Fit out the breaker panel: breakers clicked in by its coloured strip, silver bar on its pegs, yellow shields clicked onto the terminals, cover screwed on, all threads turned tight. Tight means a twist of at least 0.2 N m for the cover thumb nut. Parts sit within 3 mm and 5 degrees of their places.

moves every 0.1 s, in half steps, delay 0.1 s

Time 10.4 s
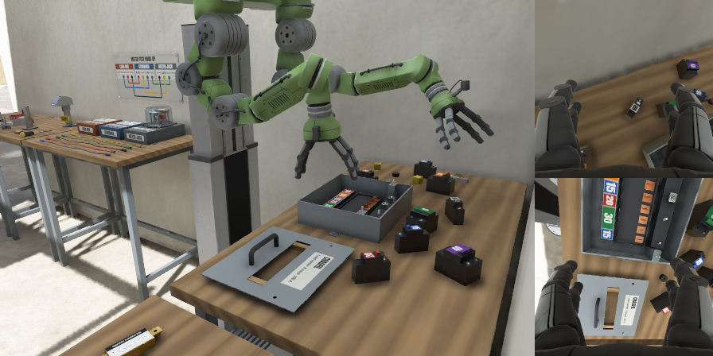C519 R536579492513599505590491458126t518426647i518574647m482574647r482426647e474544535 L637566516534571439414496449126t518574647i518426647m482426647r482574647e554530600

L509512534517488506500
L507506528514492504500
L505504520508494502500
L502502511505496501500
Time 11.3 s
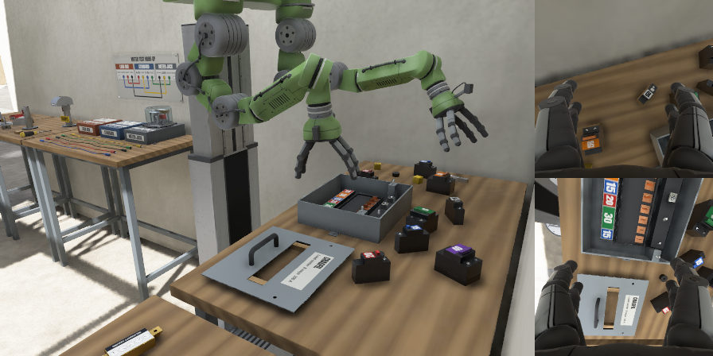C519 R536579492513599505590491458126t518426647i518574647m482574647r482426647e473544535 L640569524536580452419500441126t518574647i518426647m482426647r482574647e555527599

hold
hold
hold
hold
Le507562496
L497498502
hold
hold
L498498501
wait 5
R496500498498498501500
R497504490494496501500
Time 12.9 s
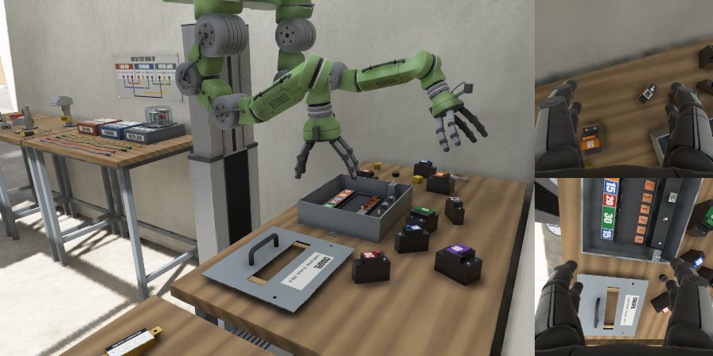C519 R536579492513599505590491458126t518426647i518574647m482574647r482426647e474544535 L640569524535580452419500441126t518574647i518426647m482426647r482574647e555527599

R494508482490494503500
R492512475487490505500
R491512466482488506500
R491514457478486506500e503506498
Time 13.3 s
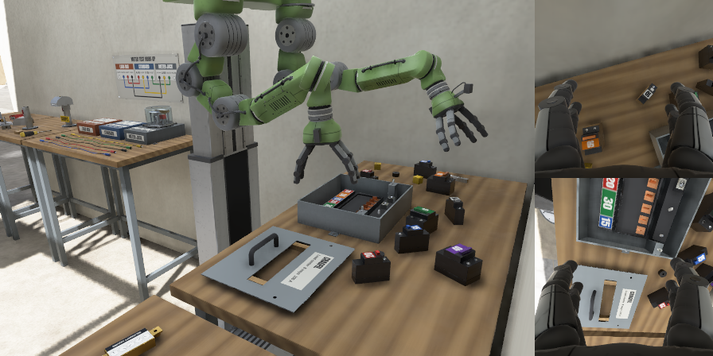C519 R535581487509600498593491464126t518426647i518574647m482574647r482426647e474545535 L640569524535580452419500441126t518574647i518426647m482426647r482574647e555527599

R491514450475482508500e503504498
R492514444471478510500e503504498
R493512437466476513500e502506499
R494510431464472514500
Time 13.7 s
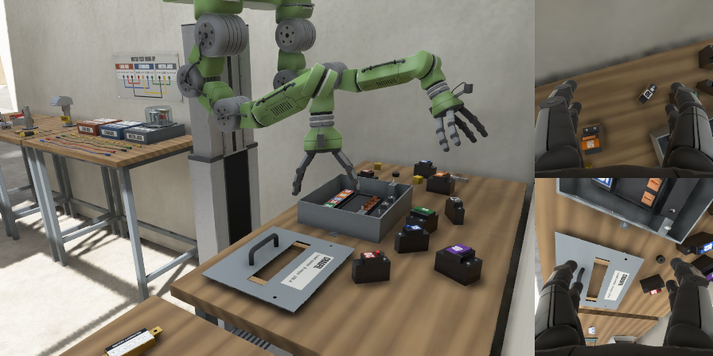C519 R534585474504598479598492480126t518426647i518574647m482574647r482426647e474546535 L640569524536580452419500441126t518574647i518426647m482426647r482574647e555527599

R498504427461470516500
R502500422457466518500
R509494420457462521500e507512496
R516486421455460522500e505508497
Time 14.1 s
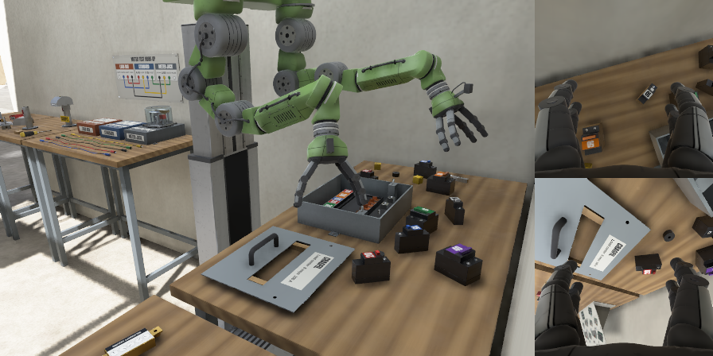C519 R534586457500588453600503505126t518426647i518574647m482574647r482426647e476549534 L640569524536580452419500441126t518574647i518426647m482426647r482574647e555527599

R524480423452458524500e505508497
R533474427450456525500
R545468434448452526500
R557464443446450530500
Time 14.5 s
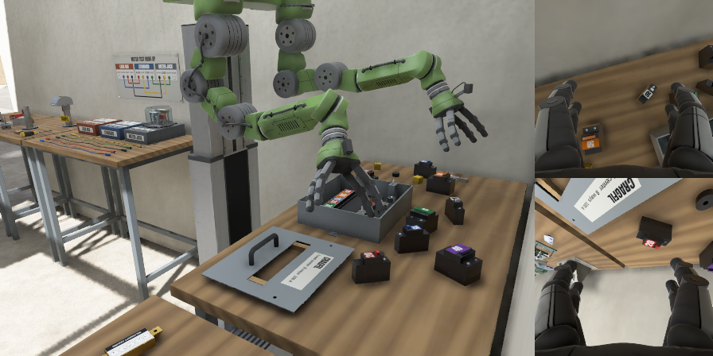C519 R540581439505567426591528531126t518426647i518574647m482574647r482426647e477551533 L640569524536580452419500441126t518574647i518426647m482426647r482574647e555527599

R567462453446448530500
R578460467444446531500
R587460486442444532500
R594462502444442531500
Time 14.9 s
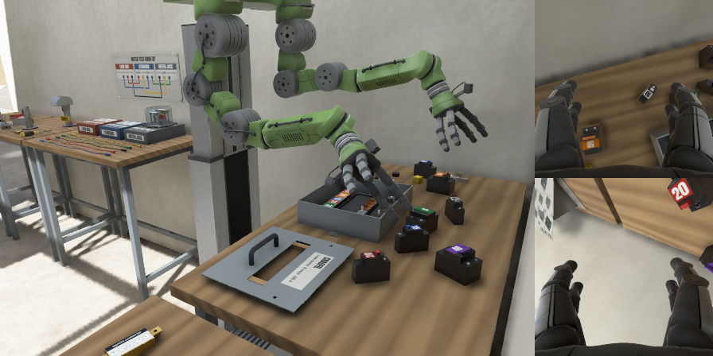C519 R556572429525537410564563544126t518426647i518574647m482574647r482426647e479555532 L640569523536580452419500441126t518574647i518426647m482426647r482574647e555527599

R601462517441442530500e509508495
R605450533437444528500
R606432549433444524500
R605412563431444520500
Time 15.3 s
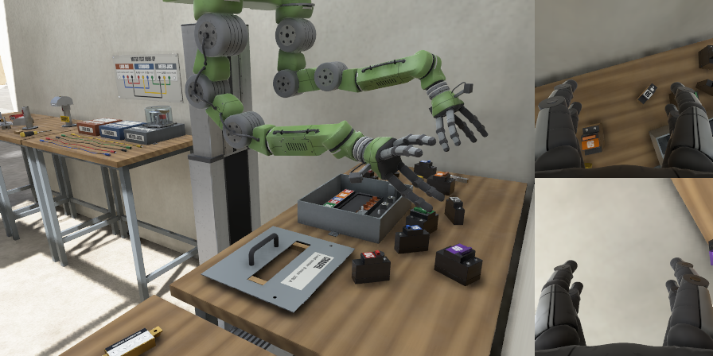C519 R580561433556507418530591528126t518426647i518574647m482574647r482426647e481557530 L640569524536580452419500441126t518574647i518426647m482426647r482574647e555527599

R601398577427444518500
R594398591427444518500
R585418601429446521500e525494480 Le502498499
R574446605432448526500e527502479 Le502496499
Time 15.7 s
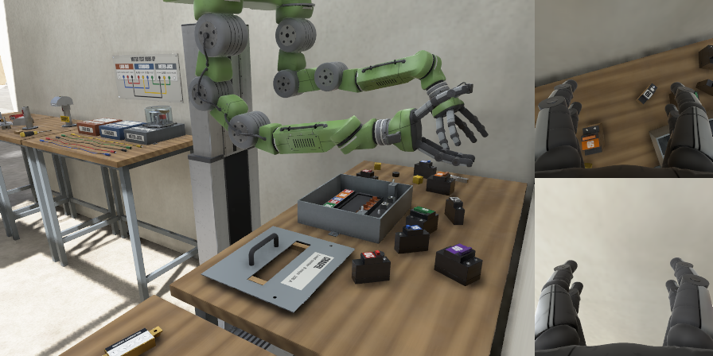C519 R602540451585481450513598485126t518426647i518574647m482574647r482426647e485556528 L640569523536580452419500441126t518574647i518426647m482426647r482574647e555527599

R562478600437452535500e527498479
R549502590440456540500e527494479 Le503498498
R535528575444460543500e524492481
R520542558449466547500e525490480
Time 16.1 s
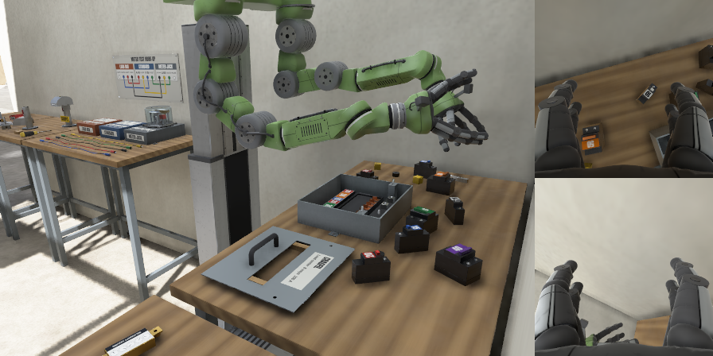C519 R616538472599492489500583444126t518426647i518574647m482574647r482426647e491556524 L640569524535580452419500441126t518574647i518426647m482426647r482574647e555526599

R506554538452472549500e525492480 Le503502498
R495558519457478549500e522488482
R486558504461484549500e523488484 Le502496499
R476558491464488549500e521488485
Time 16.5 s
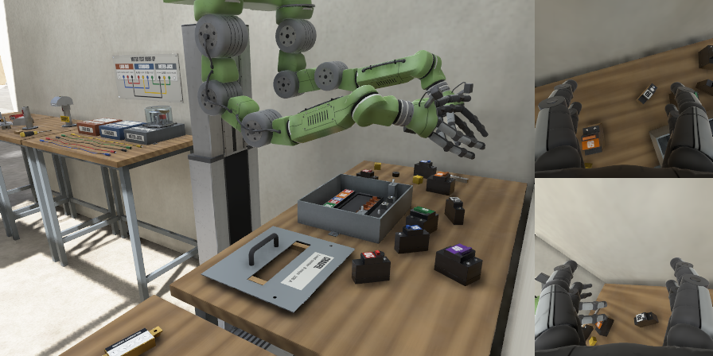C519 R617551480596527505488556418126t518426647i518574647m482574647r482426647e495554521 L640569524536580452419500441126t518574647i518426647m482426647r482574647e555526599

R469550479466492545500e520488486
R463544473470496543500e520490486
R460538468473498541500e520492486 Le503502498
R459528466476500538500e516488488
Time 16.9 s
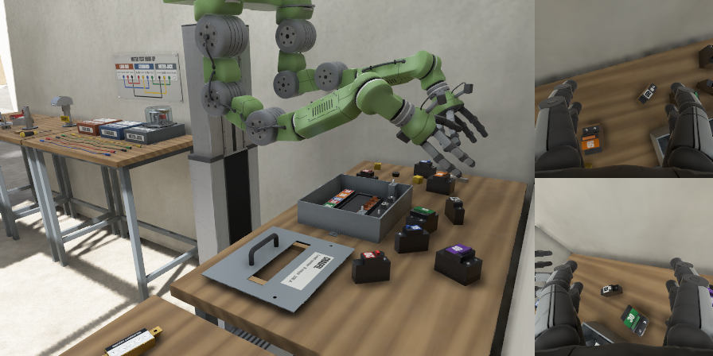C519 R610564474582558499478529407126t518426647i518574647m482574647r482426647e499553518 L640569524535580452419500441126t518574647i518426647m482426647r482574647e555527599

R459522466480502533500e514488492
R463516469482504529500e515494491 Le503498498
R466512474485504525500e514496492
R472506480489504521500e510492494
